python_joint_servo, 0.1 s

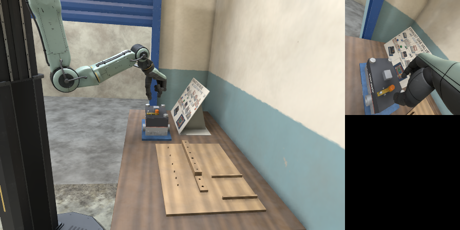R joints -44 1 113 12 -77 -18, 389 387 1029, 2 3 -100, 45 89 3, 32, tips 19 21 148, 20 91 150, 8 53 89, -13 49 80. Torso joints 839. Base. Camera 748 -782 1343, -20 92 -32, 97 23 7
arm.servo_j([-0.775, 0.025, 1.973, 0.209, -1.349, -0.306])
arm.gripper.move(0.032)
arm.move_thumb(0.019, 0.021, 0.148)
arm.move_index(0.020, 0.091, 0.150)
arm.move_middle(0.008, 0.053, 0.089)
arm.move_ring(-0.013, 0.049, 0.080)
torso.move(0.839)
base.move(0.000, 0.000, 0.000)

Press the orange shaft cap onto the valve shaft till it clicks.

arm.servo_j([-0.728, 0.010, 2.003, 0.237, -1.373, -0.345])
arm.gripper.move(0.031)
